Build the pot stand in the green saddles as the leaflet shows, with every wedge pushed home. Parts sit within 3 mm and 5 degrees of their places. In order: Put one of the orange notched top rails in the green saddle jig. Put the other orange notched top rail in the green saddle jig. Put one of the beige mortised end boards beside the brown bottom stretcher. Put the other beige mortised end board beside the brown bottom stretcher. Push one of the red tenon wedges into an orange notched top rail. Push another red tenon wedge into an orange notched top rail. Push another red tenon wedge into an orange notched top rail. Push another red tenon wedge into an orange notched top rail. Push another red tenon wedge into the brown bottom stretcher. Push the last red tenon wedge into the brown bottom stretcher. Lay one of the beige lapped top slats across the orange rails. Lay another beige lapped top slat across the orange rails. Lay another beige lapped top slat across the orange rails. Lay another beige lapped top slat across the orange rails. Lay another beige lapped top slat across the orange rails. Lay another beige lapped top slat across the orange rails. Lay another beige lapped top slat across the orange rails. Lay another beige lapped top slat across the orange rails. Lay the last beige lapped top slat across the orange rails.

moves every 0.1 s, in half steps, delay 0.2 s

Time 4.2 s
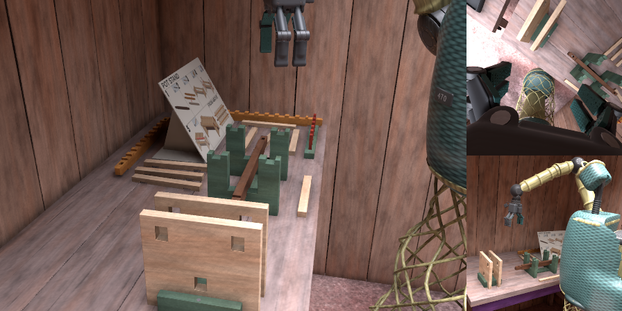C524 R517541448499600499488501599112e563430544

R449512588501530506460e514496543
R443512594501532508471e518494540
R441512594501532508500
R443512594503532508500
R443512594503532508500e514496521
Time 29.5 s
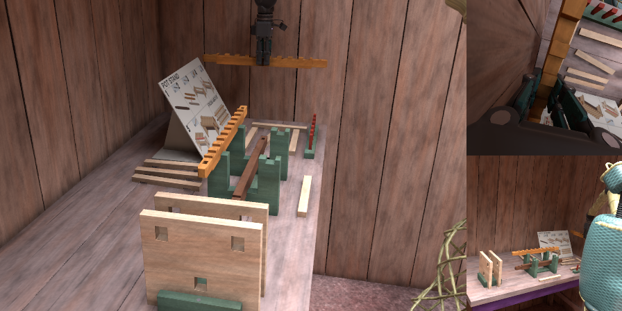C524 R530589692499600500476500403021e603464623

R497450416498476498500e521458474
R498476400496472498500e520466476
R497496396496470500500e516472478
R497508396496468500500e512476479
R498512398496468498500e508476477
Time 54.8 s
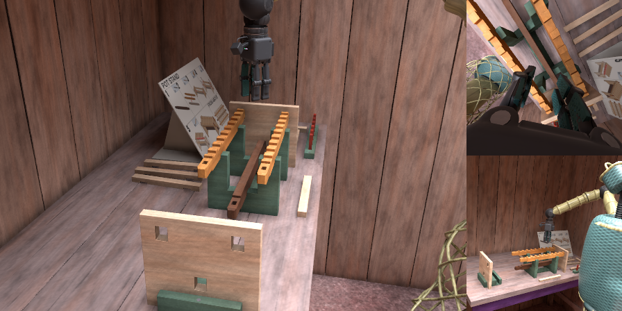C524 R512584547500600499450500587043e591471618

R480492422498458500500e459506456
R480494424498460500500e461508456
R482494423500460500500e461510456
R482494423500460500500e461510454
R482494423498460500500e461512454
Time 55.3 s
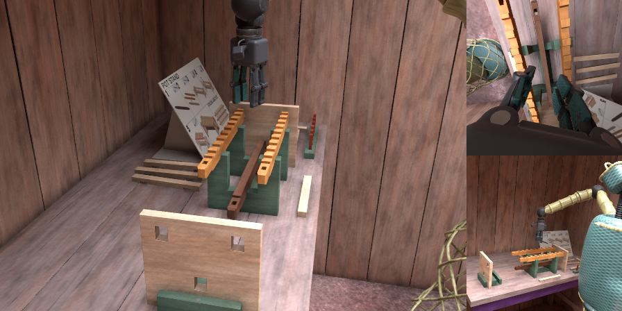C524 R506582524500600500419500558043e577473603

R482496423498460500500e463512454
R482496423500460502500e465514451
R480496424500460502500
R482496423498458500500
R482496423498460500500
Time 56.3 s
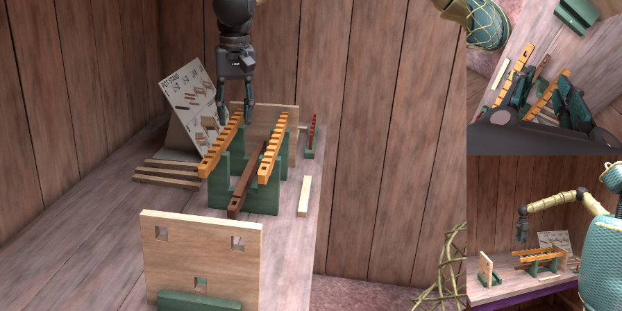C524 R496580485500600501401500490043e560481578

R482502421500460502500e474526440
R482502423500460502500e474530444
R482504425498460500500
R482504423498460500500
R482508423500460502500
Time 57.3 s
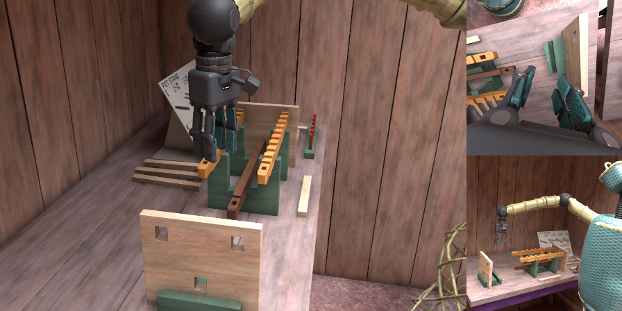C524 R486582444500600500436500423043e548496543

R484532423500460502500
R483544429498462502500
R487550447498472502500
R493552469498484502500
R497538486500492502500
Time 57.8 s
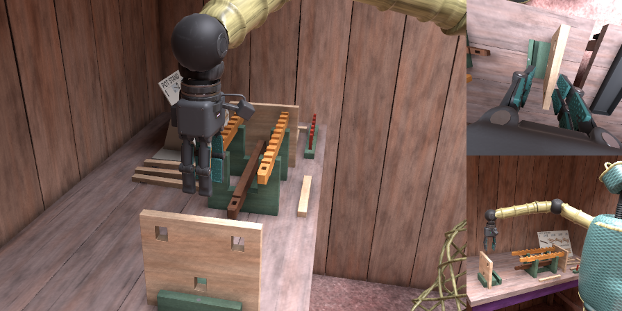C524 R481591422500600499471499404043e545511520

hold
hold
hold
hold
hold
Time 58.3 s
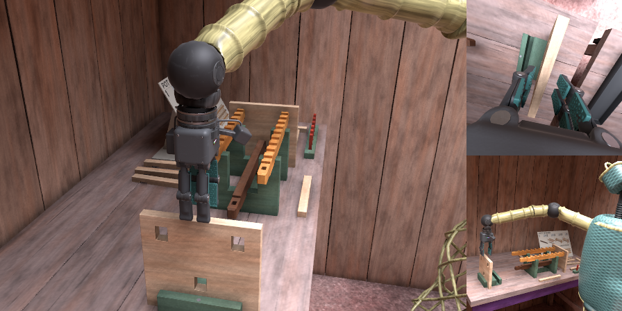C524 R480597419499600500477499403043e545514517

hold
R500500502
hold
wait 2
R502516500e496516504
R502532502
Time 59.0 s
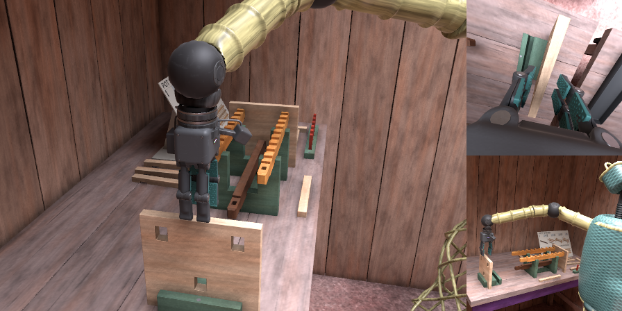C524 R480597419499600500477499403043e545513518

R500546502
R500546502
R502540500
R502532500
R500520500
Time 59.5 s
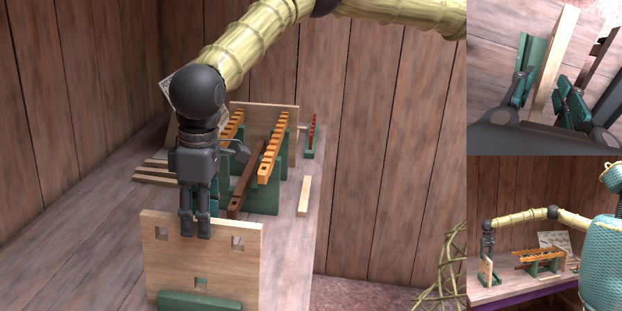C524 R480607420499600500477499403043e544518518

hold
hold
hold
hold
R500500500500500500460
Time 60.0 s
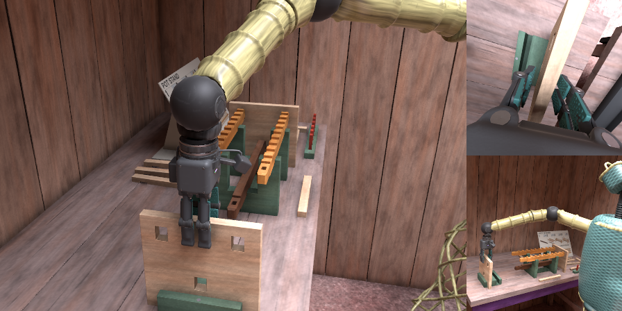C524 R480610420499600500477499403043e544521517

R500500500500500500460
R500498500500500500463
hold
R500494500
R500474500
R500446500e503476510
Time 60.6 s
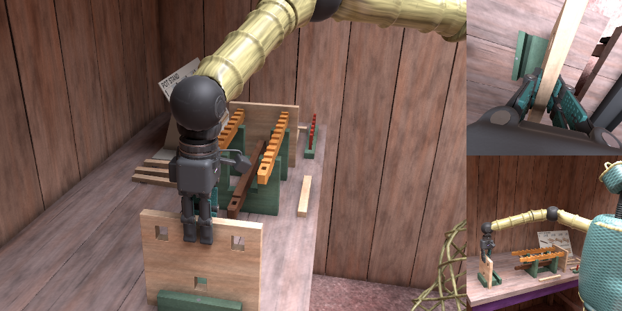C524 R480610420499600500477499403020e544521517

R502422504e506462516
R505414514e504456522
R509428533e504452544
R514452557
R520478580
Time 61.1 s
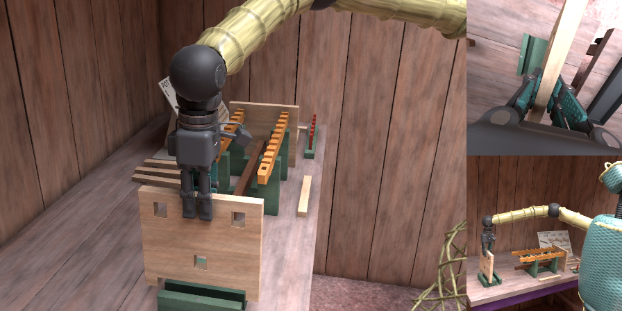C524 R481594422498600500477499403020e545511523

R524496596e502472600
R524512602e503486604
R524520600e506490600
R526526598e508496594
R526530596
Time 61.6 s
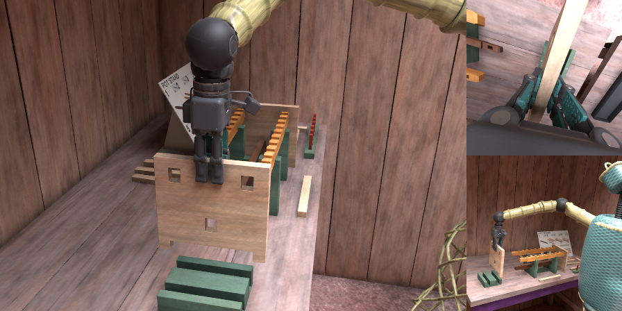C524 R486592445498600499477499403020e545504548

R526534596
R523532592e514504583
R520526574
R513520553
R508508523
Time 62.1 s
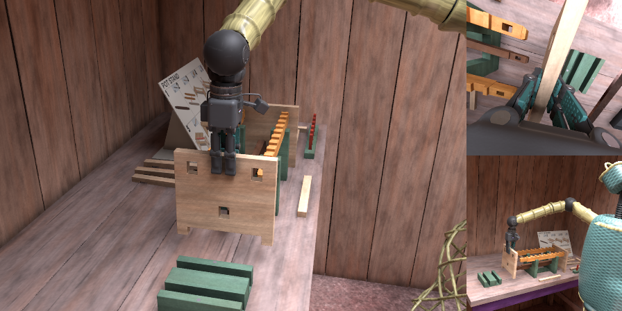C524 R493601470498600499477499403020e549504571

hold
hold
hold
R501512506
R503524508
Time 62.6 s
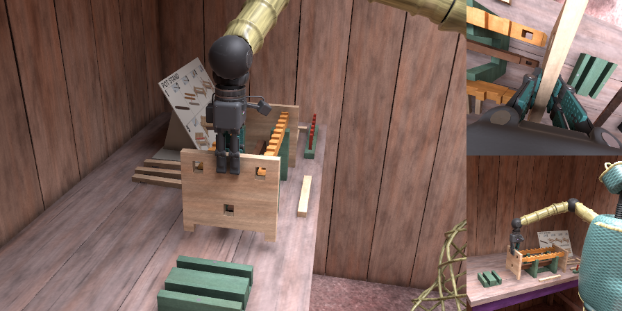C524 R494604475499600500477499403020e549504573

R503526506
R500520502
R502514500e496514502
R502508498
hold
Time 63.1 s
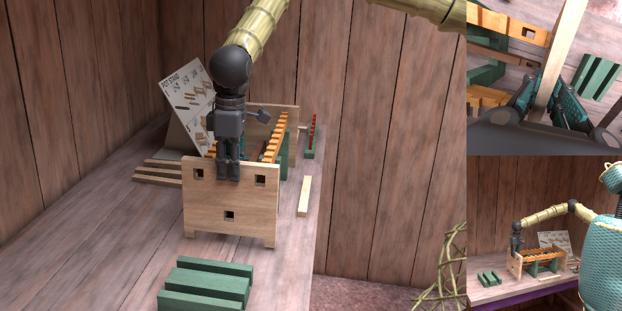C524 R494610476499600500477499403020e548507573

hold
hold
R503498506
R503496512
R504496518
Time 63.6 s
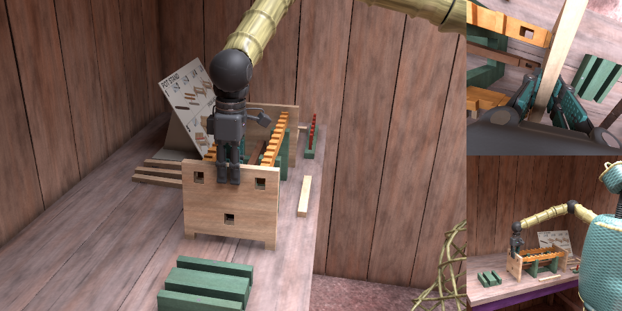C524 R494610476499600500477499403020e548508574

R506496518
R506496521
R507496527
R507496531
R509496533e511500531
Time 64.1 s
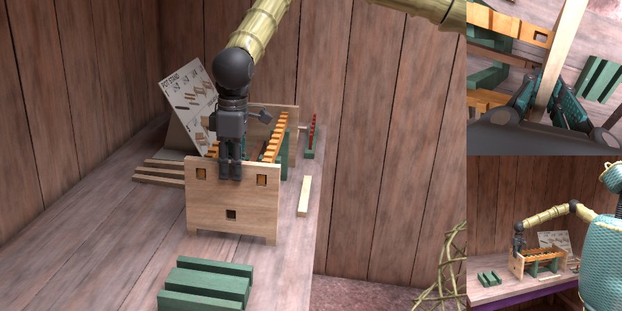C524 R495610482499600500477499403020e550506579

R509496529
R506496523
R506496516
R503496512
R503496510
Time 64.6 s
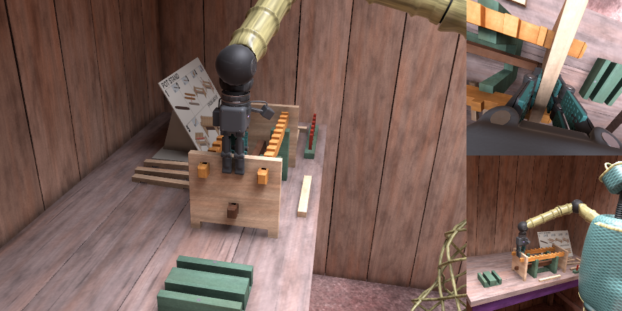C524 R497610489499600500477499403020e553506585

R503496508
R503496506
R502496504
hold
hold
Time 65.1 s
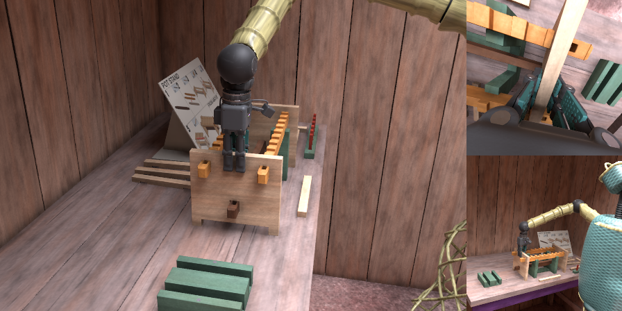C524 R498610491499600499477499403020e553506587

hold
R500500500500500500523
hold
hold
R502500500
R502484500
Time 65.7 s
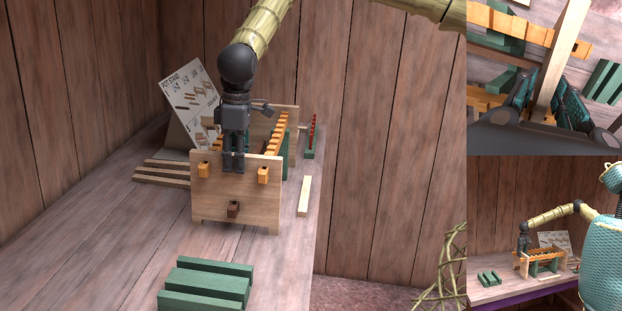C524 R498610491498600499476499403043e554506587

R500458500e507484505
R500430500e513470511
R502408500e517460510
R502396500e521452510
R500392498e521452506
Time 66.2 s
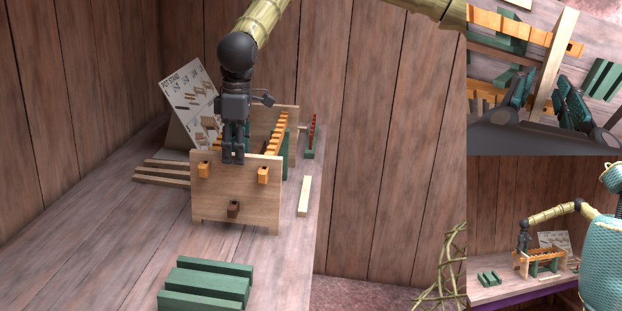C524 R498599491498600499477499403043e556499589

R500404498e519460504
R500426498
R498454500
R500480500
hold
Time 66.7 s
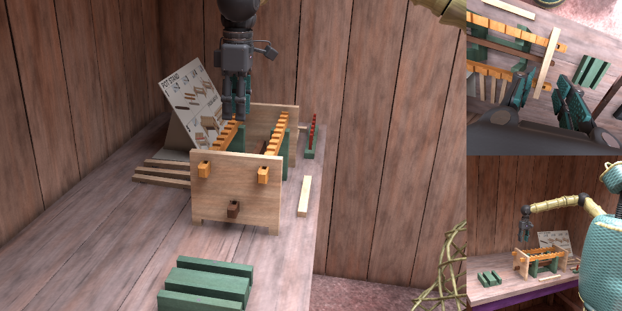C524 R498575491498600499477499403043e561489590

hold
hold
B500500495
B500500481
R500498502 B500500463
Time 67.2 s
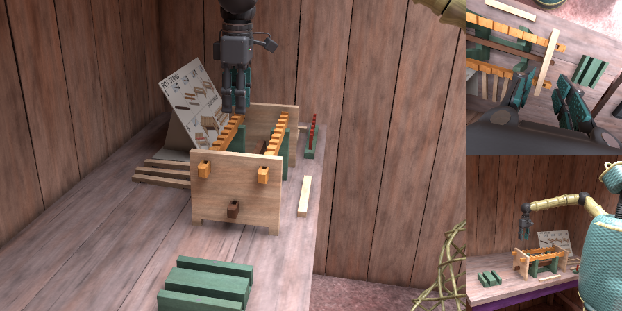C524 R498574492499600499476499403043e562489591

R501498506 B500500450
B500500446
B500500452
B500500466
hold
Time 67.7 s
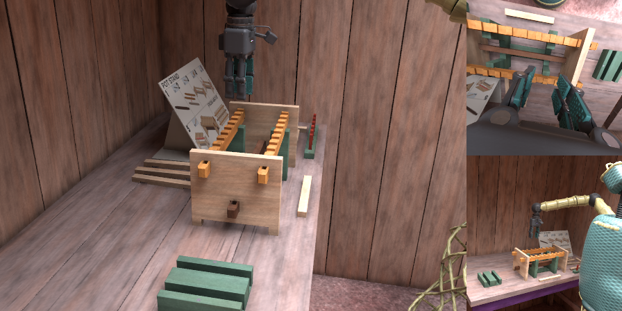C524 R502574525498600499460499408043e581489611

R499500494
hold
hold
hold
hold
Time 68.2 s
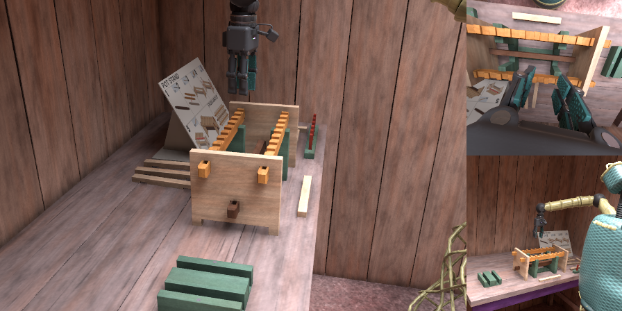C524 R503574529498600500458499409043e584489614

R500500500500502500500
R502502502500504500500
R503504508502508498500
R503506514502514498500e504490500
R506508518502518498500e508484499
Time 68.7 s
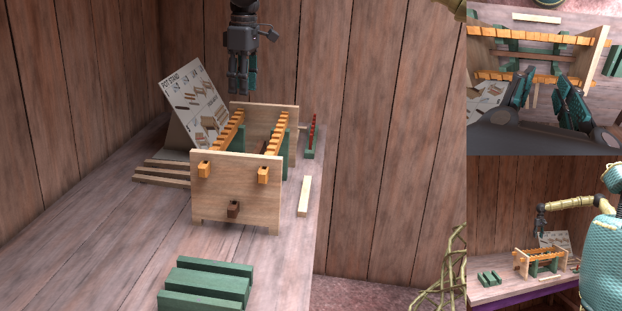C524 R503574529499600500456499410043e584489614

R508510521502522498500e510484501
R509512527504526498500e510482499
R509512531504532498500e512480501
R512514537504536496500e514478501
R512514543504540496500e516474500
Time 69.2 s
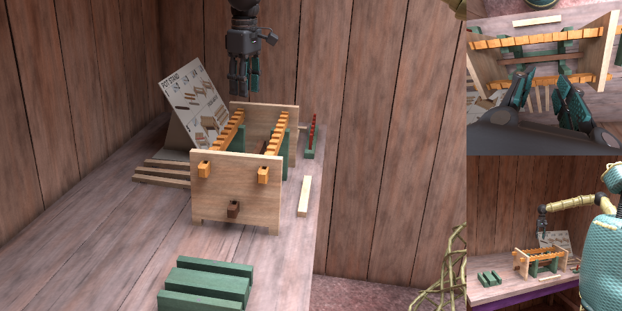C524 R505577535501600502439502421043e586485614

R515514547506544497500e518472500
R517514553506548497500e520470500
R518514558506552495500e520470500
R519514564508556497500e522468500
R521514568508560497500e524466500
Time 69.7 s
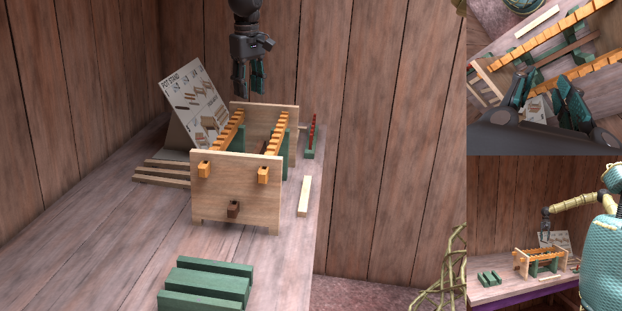C524 R509582550507600504410508457043e592477614

R525512572508564497500e528464499
R528508576510566499500e530464501
R530508581510570499500e530464501
R531506583510572499500e532462501
R533504587510574499500e534464499
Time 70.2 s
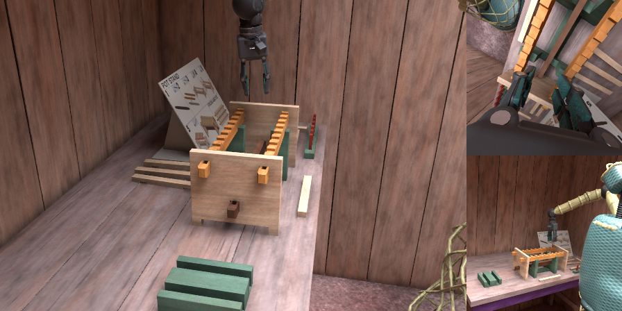C524 R516585570511599506402510517043e600467615

R537502589512576501500e536464498
R542498592512578501500e538462500
R544496592512580501500e540462500
R546494594510582503500e540464498
R546492592510582503500e542466498
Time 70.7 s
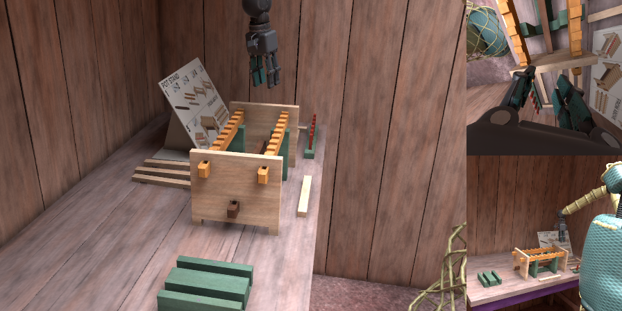C524 R526586595515599505439506579043e610458616

R550488591512582503500e542466498
R551488589512580503500
R551486587511580505500
R553486585509580505500e544472500
R557486583509578505500e544474502
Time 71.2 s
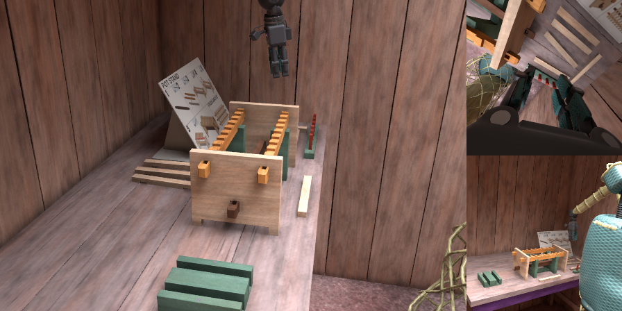C524 R539584620513599502511497599043e622449616

R558486580508574503500e542476498
R556484575508572503500e540476496
R555484571506572503500e540478496
R555484567507568505500e538478496
R555486563507564505500e536480496
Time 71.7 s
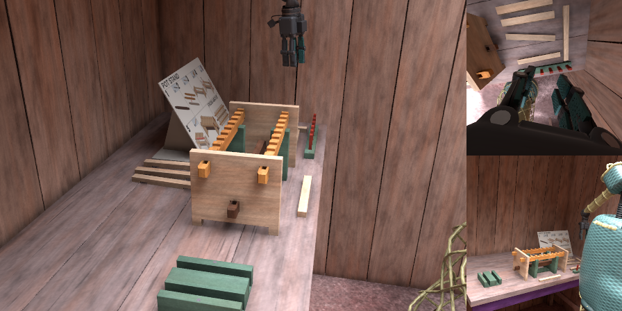C524 R552580639510600499569494572043e633444617

R552486557504560504500e534482497
R551488551504558504500e532486497
R547488547504552504500e532486497
R544488542502548504500e528488497
R540490536502542504500e524488498
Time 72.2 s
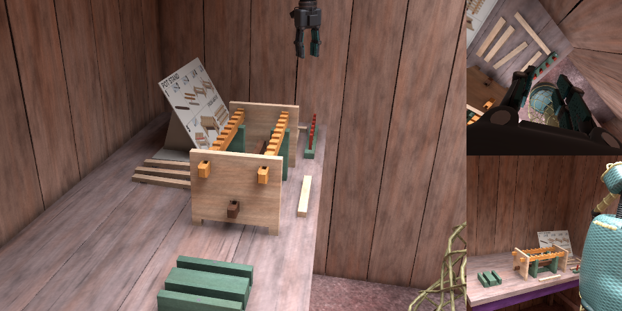C524 R568577657504600499598497518043e645438617

R535492531502538504500e522490498
R531492527502532502500e518492496
R526494521500526502500e514496497
R520494516500520502500e512496499
R515496511502514500500e508496499
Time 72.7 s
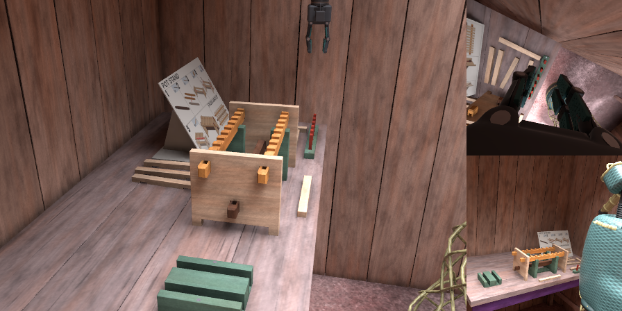C524 R577575665500600499599500484043e651436616

R509498505502508500500e504498498
R502500502500504500500e500498498
R500498500
hold
hold
